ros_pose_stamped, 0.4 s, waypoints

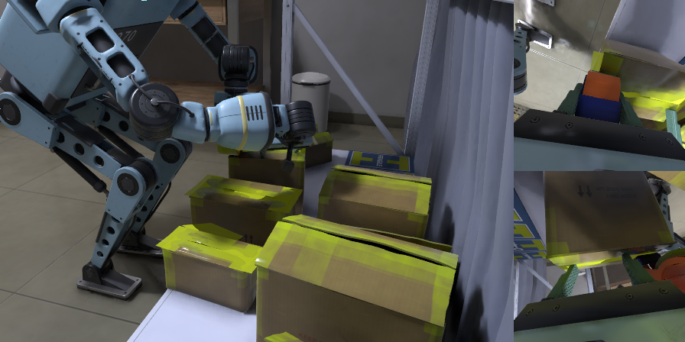R 534 -20 497, -36 70 -62, -89 -45 1, 80. L 405 4 513, 3 -18 -98, 99 15 0, 58. Base. Camera 763 -1060 899, -25 88 -40, 96 27 0
right_pose: {position: {x: 0.5343, y: -0.0205, z: 0.4970}, orientation: {x: -0.766, y: 0.471, z: 0.374, w: 0.226}}
right_gripper: {position: 0.0796}
left_pose: {position: {x: 0.4050, y: 0.0036, z: 0.5135}, orientation: {x: 0.649, y: 0.755, z: -0.060, w: 0.072}}
left_gripper: {position: 0.0575}
base: {forward: 0.0000, left: 0.0000, turn_left: 0.000}

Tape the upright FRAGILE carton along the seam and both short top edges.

right_pose: {position: {x: 0.5336, y: -0.0219, z: 0.4902}, orientation: {x: -0.768, y: 0.473, z: 0.370, w: 0.223}}
left_pose: {position: {x: 0.4117, y: -0.0411, z: 0.5069}, orientation: {x: 0.648, y: 0.756, z: -0.061, w: 0.070}}
left_gripper: {position: 0.0481}
base: {forward: 0.0001, left: -0.0001, turn_left: 0.000}
